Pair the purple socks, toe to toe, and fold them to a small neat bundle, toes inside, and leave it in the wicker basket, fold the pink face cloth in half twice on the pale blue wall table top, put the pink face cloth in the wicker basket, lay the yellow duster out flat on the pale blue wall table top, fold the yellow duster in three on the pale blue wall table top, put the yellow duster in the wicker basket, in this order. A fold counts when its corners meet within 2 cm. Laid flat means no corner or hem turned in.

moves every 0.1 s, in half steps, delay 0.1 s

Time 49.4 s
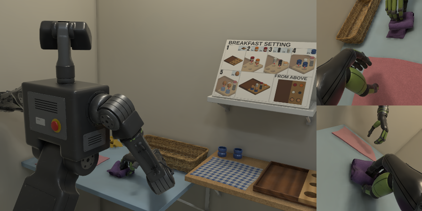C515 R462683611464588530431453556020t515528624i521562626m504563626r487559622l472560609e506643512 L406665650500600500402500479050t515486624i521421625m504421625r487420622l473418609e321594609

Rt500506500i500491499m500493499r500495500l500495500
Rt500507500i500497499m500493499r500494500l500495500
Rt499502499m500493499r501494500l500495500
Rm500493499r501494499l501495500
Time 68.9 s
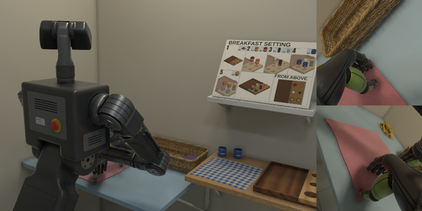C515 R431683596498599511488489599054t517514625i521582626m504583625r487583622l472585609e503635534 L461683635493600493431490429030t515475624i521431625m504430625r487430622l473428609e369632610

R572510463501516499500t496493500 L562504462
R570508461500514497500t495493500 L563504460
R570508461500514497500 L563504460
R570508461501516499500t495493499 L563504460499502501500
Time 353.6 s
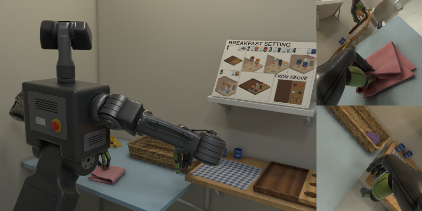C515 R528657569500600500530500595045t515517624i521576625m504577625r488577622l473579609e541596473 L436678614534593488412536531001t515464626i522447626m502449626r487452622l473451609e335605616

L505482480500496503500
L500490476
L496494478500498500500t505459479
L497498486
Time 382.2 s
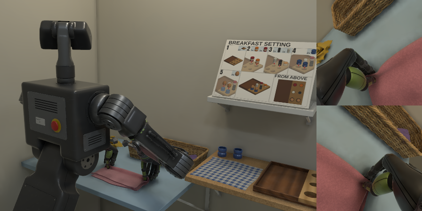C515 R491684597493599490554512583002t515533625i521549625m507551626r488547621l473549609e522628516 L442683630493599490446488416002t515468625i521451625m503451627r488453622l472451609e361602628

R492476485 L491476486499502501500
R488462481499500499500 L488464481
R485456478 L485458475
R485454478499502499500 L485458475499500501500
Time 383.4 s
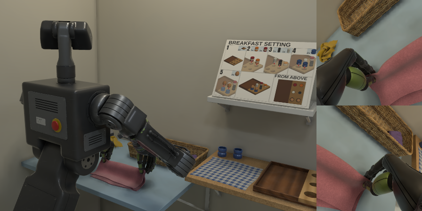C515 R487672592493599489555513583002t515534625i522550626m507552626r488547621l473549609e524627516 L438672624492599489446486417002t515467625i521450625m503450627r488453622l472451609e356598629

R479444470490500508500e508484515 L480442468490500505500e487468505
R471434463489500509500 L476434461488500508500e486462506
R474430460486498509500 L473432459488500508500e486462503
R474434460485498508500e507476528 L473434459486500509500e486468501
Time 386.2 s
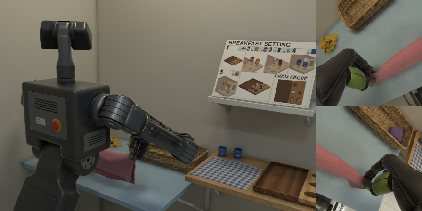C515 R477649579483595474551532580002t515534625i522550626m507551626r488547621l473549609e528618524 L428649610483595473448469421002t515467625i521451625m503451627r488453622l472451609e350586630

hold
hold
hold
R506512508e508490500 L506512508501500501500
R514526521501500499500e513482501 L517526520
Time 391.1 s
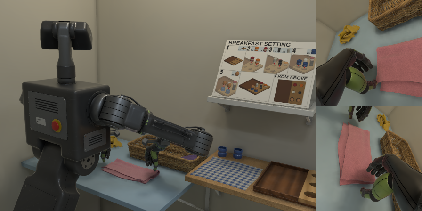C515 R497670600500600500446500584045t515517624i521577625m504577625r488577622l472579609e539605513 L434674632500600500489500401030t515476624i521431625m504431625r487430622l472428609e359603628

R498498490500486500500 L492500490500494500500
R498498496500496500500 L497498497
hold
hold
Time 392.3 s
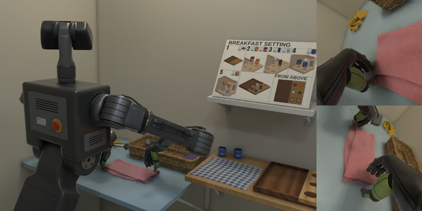C515 R497670599500600500440500580045t515517624i521577625m504577625r488577622l472579609e539605512 L432682629472596503510506401017t515467623i521436625m504435625r487434622l472432609e378613625

Lm500499500
hold
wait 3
L497498500
hold
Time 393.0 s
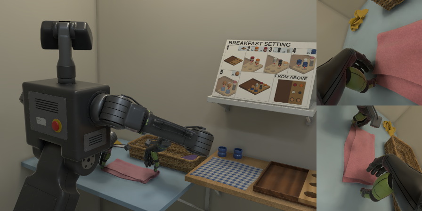C515 R497670599500600500440500580045t515517624i521577625m504577625r488577622l472579609e539605512 L432682629472596503510506401023t515472624i521434625m504434625r487434622l472432609e378613625

hold
hold
L500502497
L498506496500498497500
L500506494500496497500
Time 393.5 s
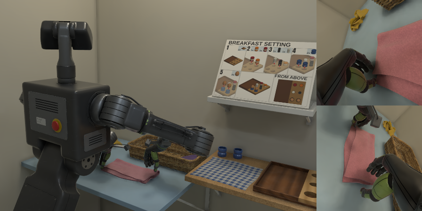C515 R497670599500600500440500580045t515517624i521577625m504577625r488577622l472579609e539605512 L432682629472596503510507401023t515472624i521434625m504434625r487434622l472432609e378613625

L498504496
L498504496
L497504497
hold
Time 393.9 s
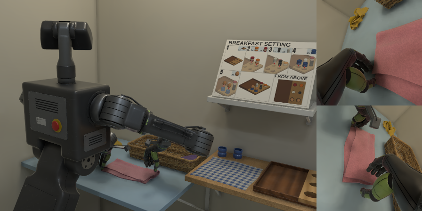C515 R497670599500600500440499580045t515517624i521577625m504577625r488577622l472579609e539605512 L432683628473596503512506401022t515471624i521434625m504434625r487434622l472432609e378614625

Lt500501501
hold
L497502497t500502501
hold
L497502497
hold
Lt501503500
hold
Lt501503501
hold
L497498497
L497492497
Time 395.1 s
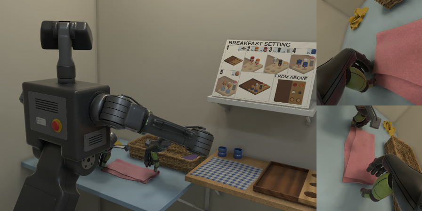C515 R497670599500600500440499580045t515517624i521577625m504577625r488577622l472579609e539605512 L432683628473596503512506401022t515472625i521434625m504434625r487434622l472432609e378614625

L500490497
L503492494
L502496491501500499500t500499499
hold
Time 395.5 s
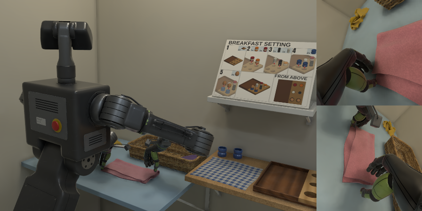C515 R497670599500600500440500580045t515517624i521577625m504577625r488577622l472579609e539605512 L432682628473596503512506401024t515473625i521434625m504434625r487434622l472432609e378614625

hold
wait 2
L500498500
L501500501499500501500
L500502500
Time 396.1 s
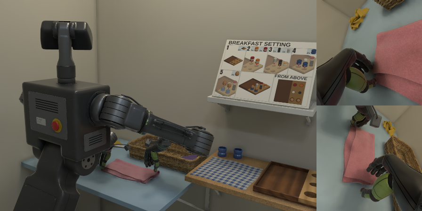C515 R497670599500600500440500580045t515517624i521577625m504577625r488577622l472579609e539605512 L432682628473596503512506401023t515472624i521434625m504434625r487434622l472432609e378614625

L500502500
L499502499
L499502499
L497502497
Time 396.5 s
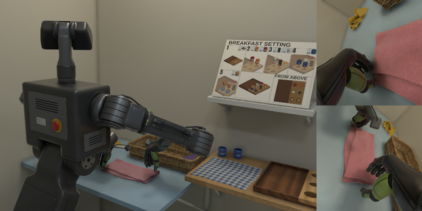C515 R497670599500600500440500580045t515517624i521577625m504577625r488577622l472579609e539605512 L433683628473596502512506401023t515472624i521434625m504434625r487434622l472432609e378614624

L497504497
hold
Lt500497500i500501500r500505500l500505500
Lt500493499i500503500m500501500
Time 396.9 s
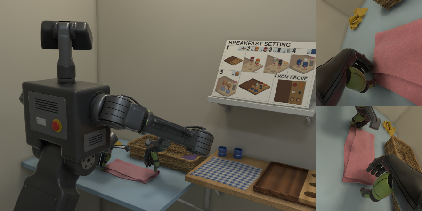C515 R497670599500600500440499580045t515517624i521577625m504577625r488577622l472579609e539605512 L433683628473596503512506401023t515472624i521435625m504434625r487434622l472432609e378614624

Li500504499
Lt501495499m500502500r500502500l501502500
Lt501499500r500502500l500502500
L499500499t500501500i500500501
Lt500502501
L497500497500498500500t500499500i500501500m500501500r500501500l500501500
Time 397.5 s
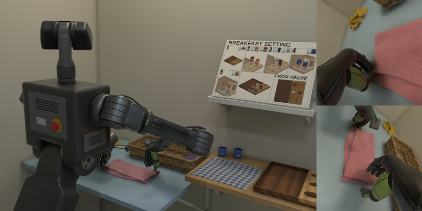C515 R497670599500600500440500580045t515517624i521577625m504577625r488577622l472579609e539605512 L433683628473596503512506401014t515466623i521438624m504436625r488440622l472438609e378614624

L497500497500490500500t501488496i500506498m500504499r500501500
L497498497500482500500t503476491i499513496m500508498r500502500l501502500
L497498497500478500500t503475488i499514495m500508497
L496500499500478500500t503481491m500506498l500502500
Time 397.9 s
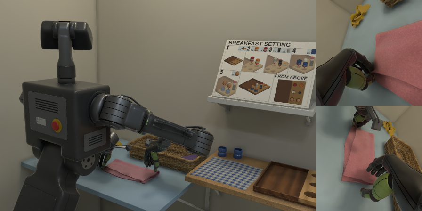C515 R497670599500600500440500580045t515517624i521577625m504577625r488577622l472579609e539605512 L432683627473596501519506402002t516458621i521442624m504440624r488442622l472440609e379615624

L496500499500478500500t503485493i500512496r500502500l500502500
L496500496500476500500t502489496i500511497
L496500496500476500500t502491497i500510497m500500501r500502500l500502500
L496500499500478500500t501494498i499509497r500502500l500502500
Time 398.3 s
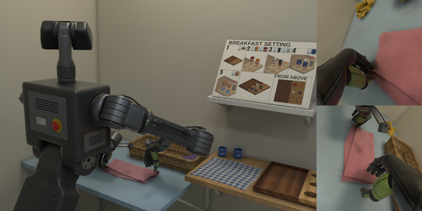C515 R497670599500600500440499580045t515517624i521577625m504577625r488577622l472579609e539605512 L432683627474596495539506408000t515455620i521441625m504446622r488444622l473442609e382618622

L496502496500480500500t501497499i499507498m500499501r500502500l500502500
L496502496500482500500t501500501i500505499m500498501
Lt501503501i500504499
Lt501503501i500503499m500498501
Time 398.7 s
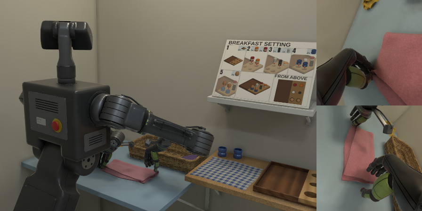C515 R497670599500600500440499580045t515517624i521577625m504577625r488577622l472579609e539605512 L431683626475596492551506414000t515456621i521441625m504445623r488446622l472444609e383619621

L499500499t500503501i500502500r500501500l500501500
Lt500503501i500501500m500499501
Lt500503501
hold
Lt500502501i500499500e509478514
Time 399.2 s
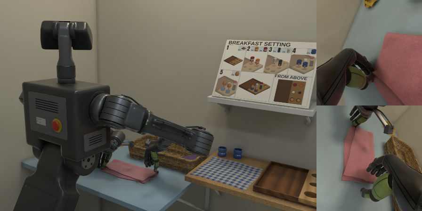C515 R497670599500600500440500580045t515517624i521577625m504577625r488577622l472579609e539605512 L431683627474596492551506414003t515461623i521443625m504443625r488447622l472445609e383619621

Rt500506500i500494500m500495500r500494500l500493500 Lt500502501m500499500
Rt500512500i500488500m500488500r500488500l500487500 L497496497t500503501i500498501m500498500r500497500l500497500
Ri500488500m500488500r500488500 L496492496t500505501i500495501m500496500r500492500l500493500e500490506
Rt500502500i500498500m500499500r500495500l501496500 L497490497500504497500t500507500i500494500m500495500r500490500e499482510
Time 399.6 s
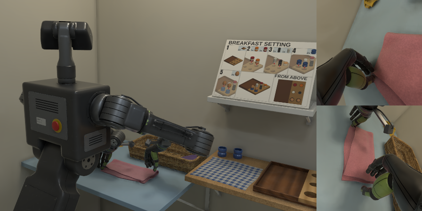C515 R497670599500600500440500580030t515524624i521569625m504569625r488569622l472570609e539605512 L431683626474596492551506414007t515463624i521442625m504441625r488446622l472444609e384616623

Rt501513497i500493498m500497499r500497500l501498500 L499486499501512493500i500496500r500492500l500493500e494478513
Rt500503500i500497500m500497500 L500482500504522490500l500495500e484470518
Rl500498500 L499482501504530487500l500496500e474470517
Rt500506498i500497499m500498499 L499480501505532486500e468474514
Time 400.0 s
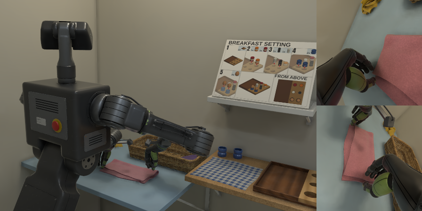C515 R497670599500600500440500580016t516533623i521563625m504564625r488564622l473566609e539605512 L432680627479598496540505409018t515469624i521437625m504437625r488436622l472435609e382611626

R497498497t500498500i500501500m500501500 L500482500505534486500e465476512
R496500496500504500500t500498501m500500501 L499486499502534489500
R494502495500508500500i500502501m500500501 L501490499500534492500
R493504493500510500500 L501496499500536494500
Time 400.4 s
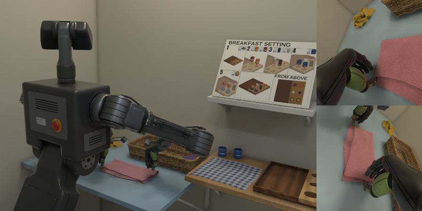C515 R496671598500600500442500581018t515531624i521563625m504564625r488564622l473566609e539605512 L432677627488599502516504401018t515470624i521437625m504437625r488436622l472434609e375606629

R493504493501510499500 L501498499498536496500
R493506493503512500500 L503500497497536497500
R491506495501512501500 L501500496498536496500
R493504493500512500500 L501498496498536496500
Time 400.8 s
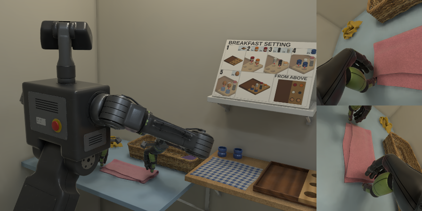C515 R495672597500600501449499586018t515530625i521563625m504563625r488564622l473566609e539607510 L433677627492600504488503401018t515470624i521437625m504437625r488436622l472434609e368602630

R491504492500512500500 L501498499498536496500
R491506492501512501500 L503498500498534496500
R491506492501512501500 L501500499497534497500
R493504493500512500500 L503500497498536496500
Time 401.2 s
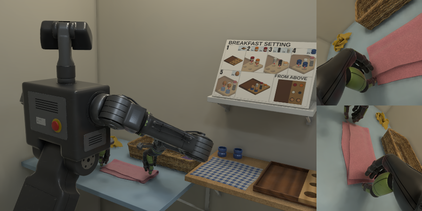C515 R493674596499600502458498591018t515530625i521563625m504563625r488564622l473566609e538610508 L434677627495600504459502409018t515470624i521437625m504437625r488436622l472434609e360598630

R493506493501512499500 L503498497498536496500
R491504495503510500500 L500498497498536496500e473474500
R491504492500510500500 L501498499497536494500
R493506493500512500500 L504498498498536496500
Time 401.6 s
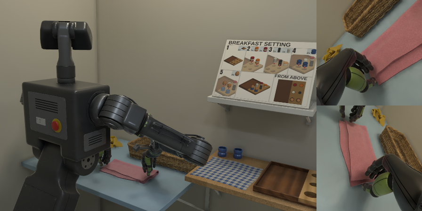C515 R492675595500600503465497594018t515530625i521563625m504563625r488564622l473566609e537612507 L434677626499600504438502422018t515470624i521437625m504437625r488436622l472434609e355595629

R491506495501512501500 L503500497498534496500
R493504493501512501500e496510496 L503498497498534496500
R491506492500512500500e494510497 L501498499497534497500
R493504493500510500500 L503498500497530497500
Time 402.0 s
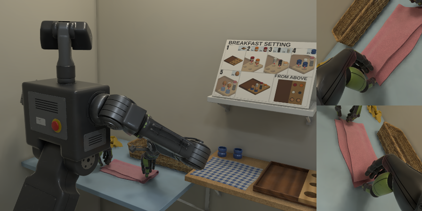C515 R490677594499600503474497597018t515530625i521563625m504563625r488564622l473566609e536615505 L435678626502600503419503441018t515470624i521437625m504437625r488436622l472434609e350591629

R494502495503508500500 L501498499498524496500
L501498499500514497500
hold
hold
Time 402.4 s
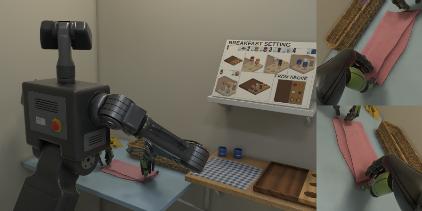C515 R489677593500600504479496598018t515530625i521563625m504563625r488564622l473566609e535617504 L435678626503600501411504454018t515470624i521437625m504437625r488436622l472434609e348588629

L500498497500500500500
R499500499t500499500i500501500m500501500r500501500l500501500 Lt500501500i500499500m500499500r500499500l500499500
R497508500500504500500 L501506496
R496516502499508501500 L501514493
R494516503500508500500 L501516493
R496514502501506501500 L501514493501500499500
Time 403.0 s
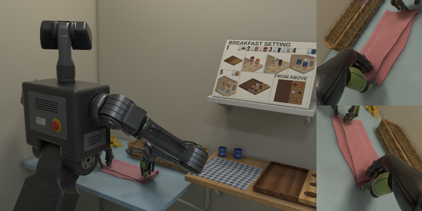C515 R488680594499600503482497598020t515530625i521564625m504564625r488565622l473567609e533619505 L436680626503600501411503454019t515470624i521436625m504436625r487435622l472433609e349590629

R497508500
hold
hold
R500498497
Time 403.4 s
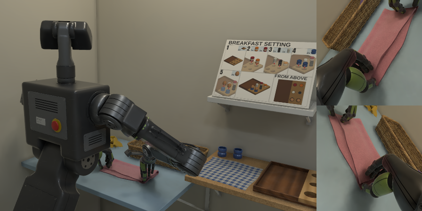C515 R488682594499600504484496599020t515529625i521564625m504564625r488565622l473567609e532620505 L436682625504600501411504454019t515470624i521436625m504436625r487435622l472433609e349592628

hold
R500502497 L499502499
R500506497501500499500 L499506499501502501500
R500508497 L501506499
R500506497 L500506497
R500504497 L499504499t500500501i500499500m500499501
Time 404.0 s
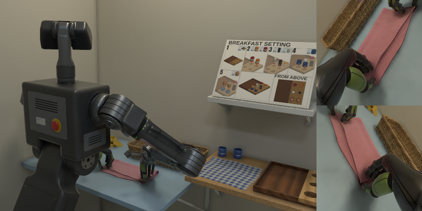C515 R488683594499600504484496599020t515529625i521564625m504564625r488565622l473567609e532621504 L436683625504600502411504455019t515470624i521437625m504436625r487435622l472433609e350592628

R499504499 L499502499
hold
R501502499
Li500498501
R500502497 Lt501501500m500498501
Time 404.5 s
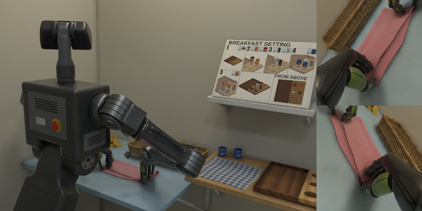C515 R488684594499600505484495599020t515529625i521564625m504564625r488565622l473567609e531622504 L436683625504600502411504455019t515470625i521437625m504436625r487435622l472433609e350592628

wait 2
Lt500500499
Rm500501501 Lm500498501
hold
Li500498500
Li500497500m500497501
R500504497501500499500 L499502499503500497500t500500501
R500504497503500500500m500502500 L497504497504500493500i500499500m500498501r500503500l500503500
